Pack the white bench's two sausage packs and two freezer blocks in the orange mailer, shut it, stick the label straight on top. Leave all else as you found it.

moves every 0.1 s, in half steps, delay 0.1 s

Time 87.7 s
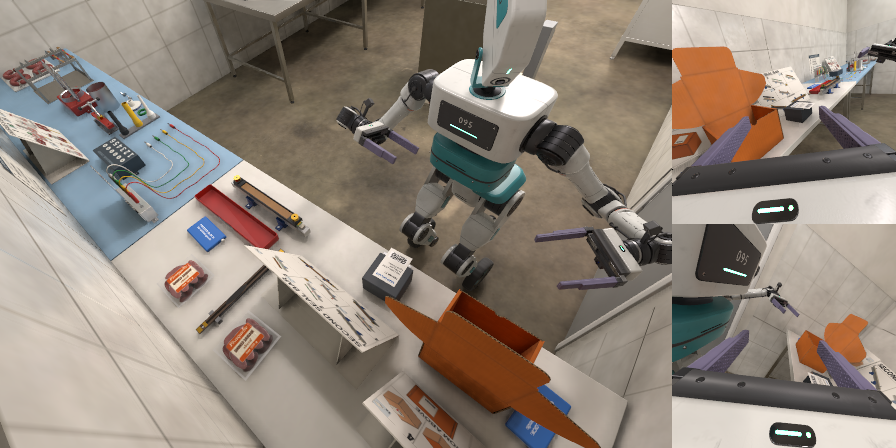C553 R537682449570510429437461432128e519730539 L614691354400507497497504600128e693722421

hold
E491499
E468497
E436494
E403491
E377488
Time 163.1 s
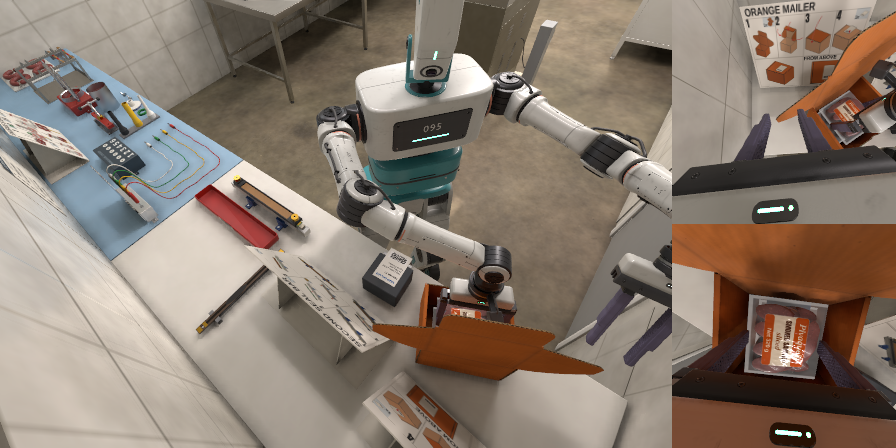C553 R562717321497599485403500523128e498631361 L608665292466582455421500561050e640640391

R500470500 L523502509500502500500
R498436500498500500460 L549504518500506500500
R496412502496496499460 L570506526500508502500
R489406505494492499460 L580508530500508502500
R473416507488486497500 L583508532500508500500
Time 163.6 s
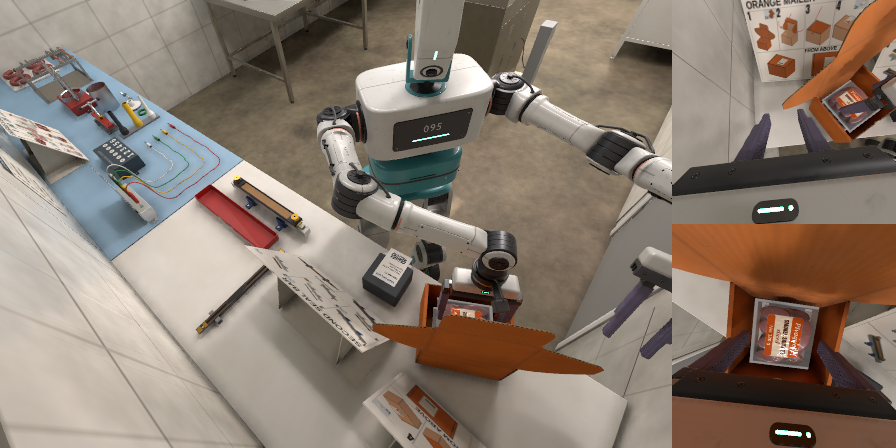C553 R560700321498598482402502520112e493621362 L622667297463582456424500565050e647641395

R461434513482478498460 L578506531500510500500
R455446514478474499460 L559504523500508500500
R456450516477474497500 L540502515500504500500
R456452516477474497500e418462524 L519502508
R458452515477472497500e421466528 L506500503
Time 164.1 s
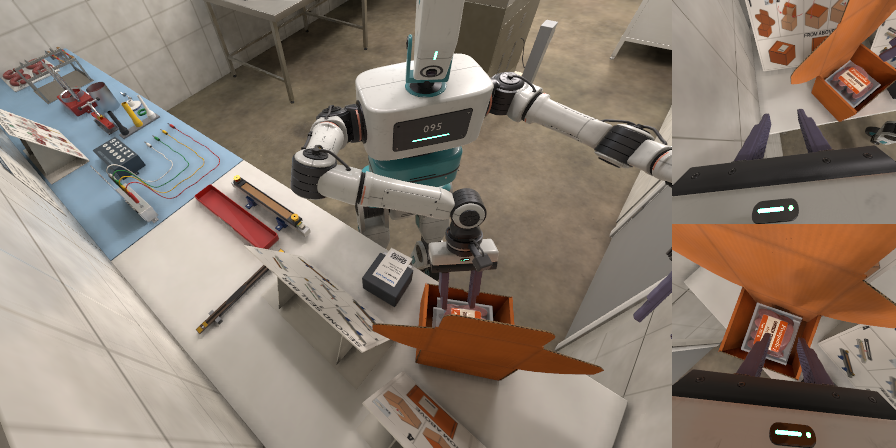C553 R550685325506593464400506499050e476611365 L636668302460582458428500569050e652641399

R458452517479472496500
R456452518480474498500
R456454518480474498500
R456456518480472498500
R452462520482470498500
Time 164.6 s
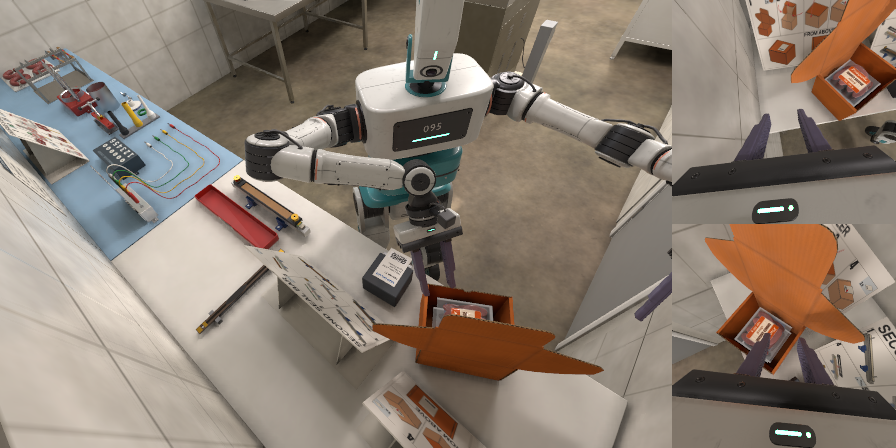C553 R538672329520583449404506472050e453605374 L636668302460582458427500569050e652641399

R452472522486470500500
R460484519490476503500
R471496514497484504500
R485500508500492504500
hold
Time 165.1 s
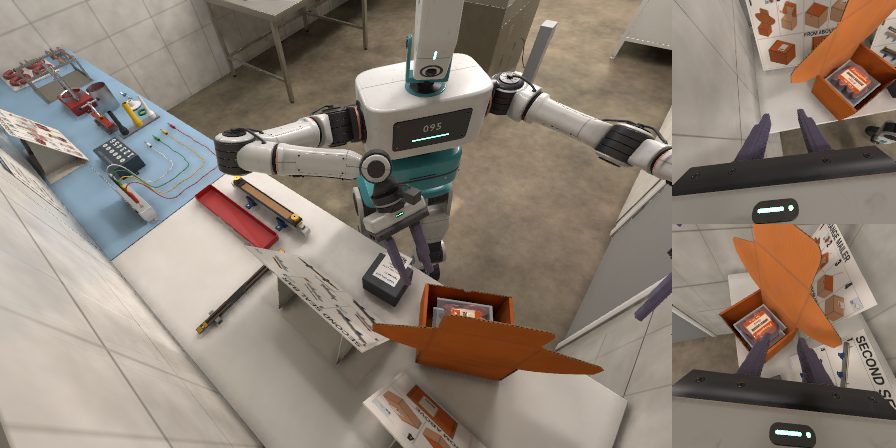C553 R528667334531578446413501451050e434610384 L636668302460582458427500569050e652641399

R500500500500500500500
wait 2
B500500499
B500500489
B500500471
L496500499 B500500455
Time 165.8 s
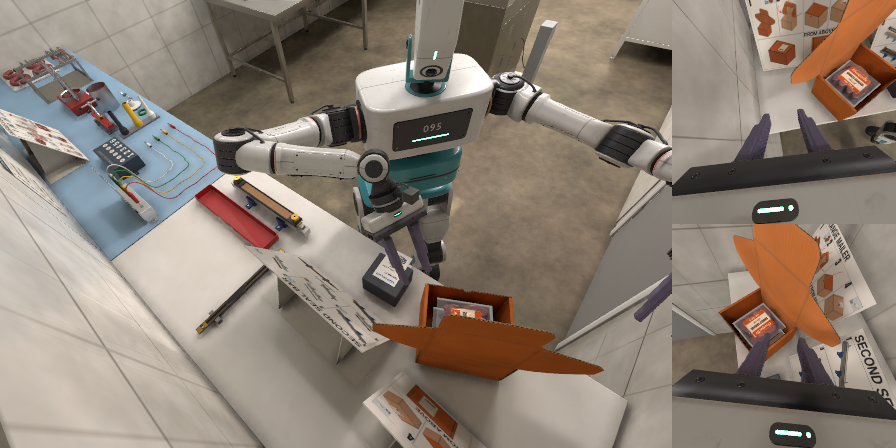C553 R526667335531578446412501452050e432611386 L635668301460582459428500570050e652640398

R496500499 L493500497 B500500449
B500500454
B500500468
L504500501 B500500486
R504500501 L506500500
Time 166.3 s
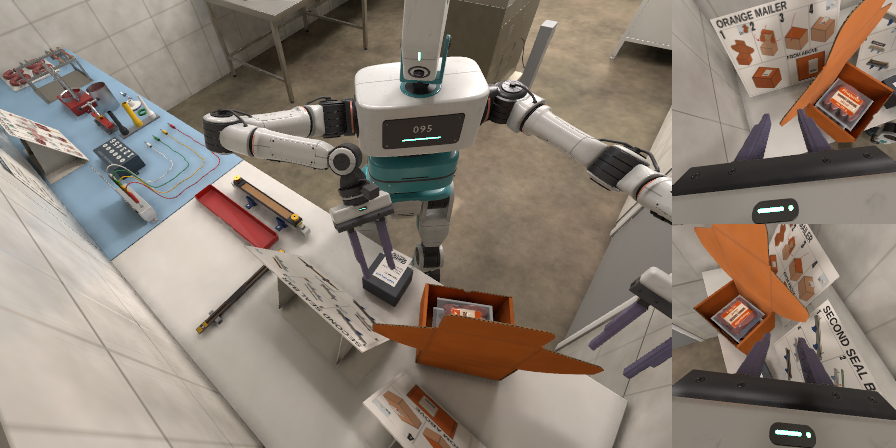C553 R505667338522578442406501467050e421611405 L606668288454582466441500581050e639640380

L504500501
R500500500
hold
hold
hold
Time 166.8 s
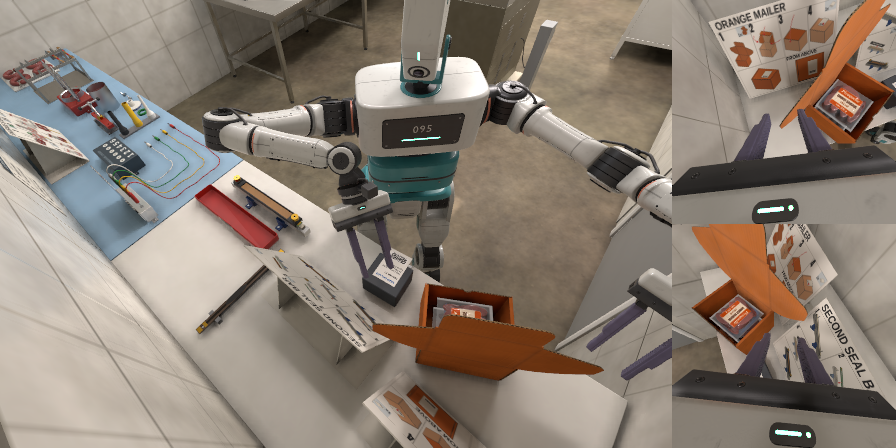C553 R506667338521578442406501467050e421611405 L607668288454582466441500580050e640640381

R501500496500498500500
R501500477499490502500 L500500500500502500500
R501500456497480505500 L498500501500506500500
R504500438498472507500 L498500499500508500500
R504500430500466508500 L498502499500506500500
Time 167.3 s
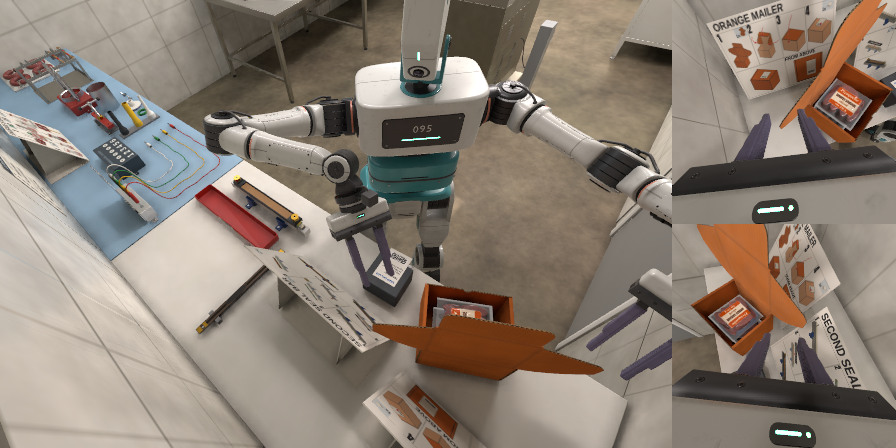C553 R506667332525578443410498457050e422612404 L607668288453582467443500582050e639640380

R502502432507466510500 L498502501500506500500
R500504439514470510500 L498500501500506500500
R500504446518474511500
R500502454520476511500 L500500500
R500502466517480509500
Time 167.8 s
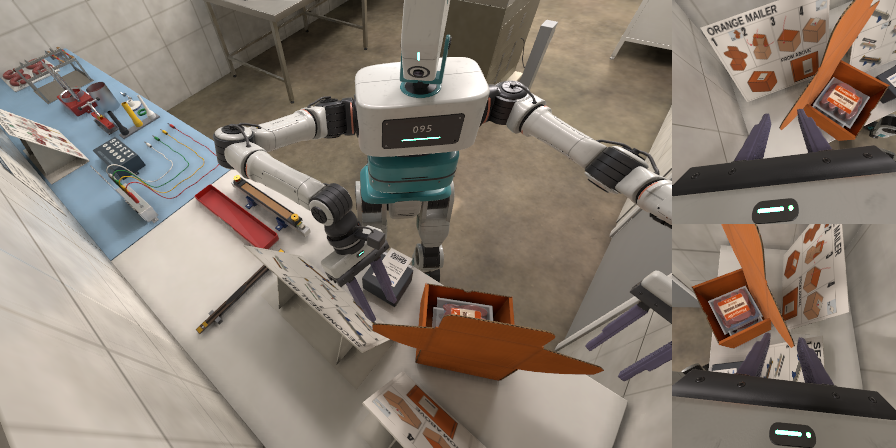C553 R507668314532588464427498431050e432614391 L606668288451582469446500584050e637639379

R500502479511486507500e536494474
R498500488505494503500
R498498494
R499500498498500501500
R499500498
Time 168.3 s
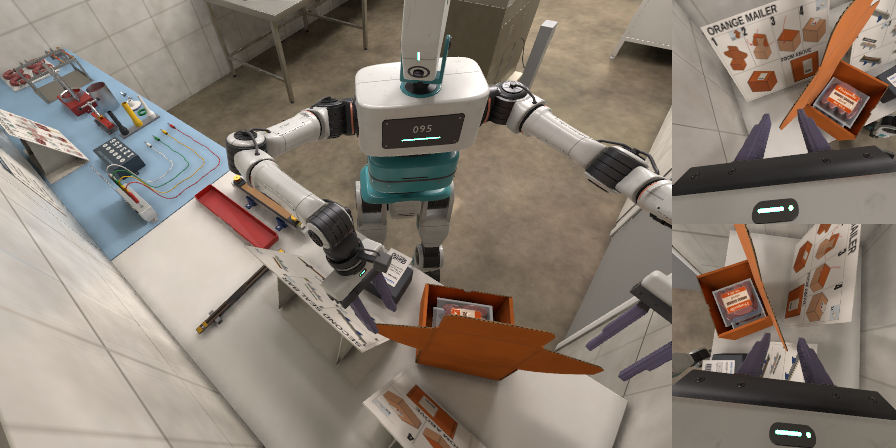C553 R507668311531591472432501427050e438614387 L606668288451582469446500584050e637639379

hold
hold
hold
R500530500 L500522500
R501560502500502500490 L500544500499500498490
R504568513499510498500 L500562506502498499500
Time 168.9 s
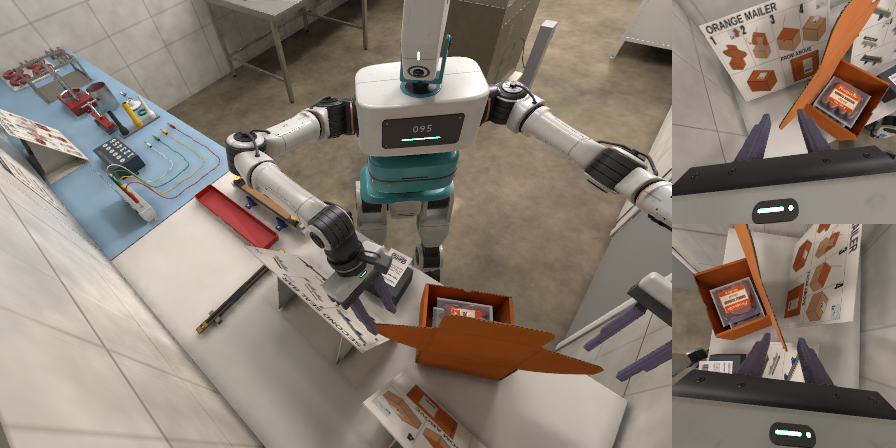C553 R506672311531591471432500427050e437615387 L606671288452582469446500584050e638640379

R510552524496520495480 L500562515501494502500
R516530537496528495500 L501540531499484502500
R523508541496534493500 L501514544499476502487
R527498540494536494500 L495502552501474504500
R528498537494534494492e510470505 L489500552502474506492
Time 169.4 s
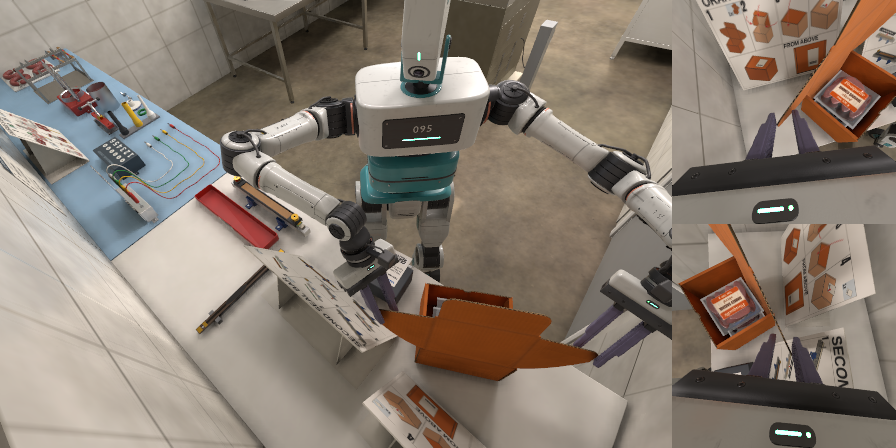C553 R510682319527588461417501445030e433616390 L607682295456581462435500576030e649652388

R533498534494534494500e522468497 L484498549500474506500
R538498530494536494500e533470490 L479498546500474506500
R542498527494536495500 L472496544501474504500
R542498521494534495491 L469498543501472504492
R543496516494534495500 L466498538501472504500
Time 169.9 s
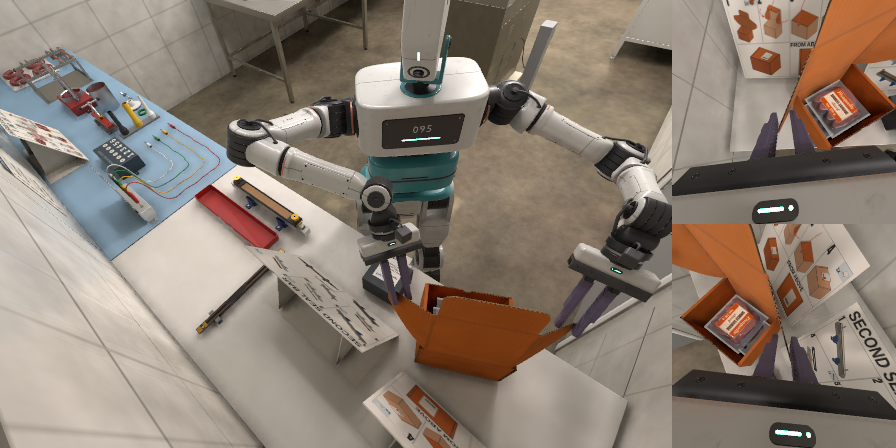C553 R521681327515584447403503477014e443607387 L601681309465580450416498555017e661655402

R545496511494536495500 L466498531501472504500
R546496507494536495500 L460496527501472504497
R544496501494536495500 L456496522501472504500
R543498497495534497500 L457496517501474504500
R542498493493532498500e588488486 L460498512501476504500
